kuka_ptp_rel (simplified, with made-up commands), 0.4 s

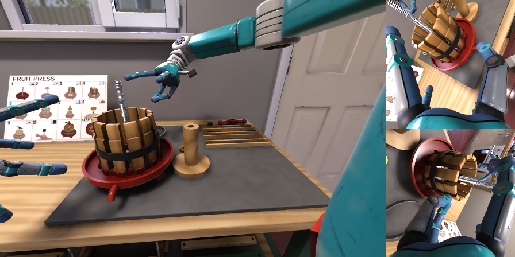R joints 70 60 -69 57 141 -85 -50, 537 -304 201, -14 75 -65, 62 57 53, 85, tips 0 -5 123, 94 0 110, 0 93 110, -7 0 120. L joints 58 37 -62 102 -106 38 -99, 467 -35 157, 20 -80 -56, -97 -24 0, 120, tips 0 67 123, 96 0 108, 0 -66 123, -96 0 108. Torso joints 430. Base. Head -46 24. Camera 141 -66 297, 63 -66 -41, -72 -70 0

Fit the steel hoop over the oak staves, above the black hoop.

R: PTP_REL {A1 1.26, A2 3.13, A3 -6.26, A4 4.64, A5 -0.69, A6 12.32, A7 23.15}
R: GRIP(65.5)
R: SET_thumb({thumb_x 0.0, thumb_y -10.0, thumb_z 0.0})
R: SET_index({index_x -11.5, index_y 0.0, index_z -0.1})
R: SET_middle({middle_x 0.0, middle_y -13.3, middle_z -0.6})
L: PTP_REL {A1 -0.11, A2 -0.03, A3 -0.05, A4 -0.12, A5 0.06, A6 -0.11, A7 -0.19}
L: GRIP(120.3)
SET_torso({t1 1.0})
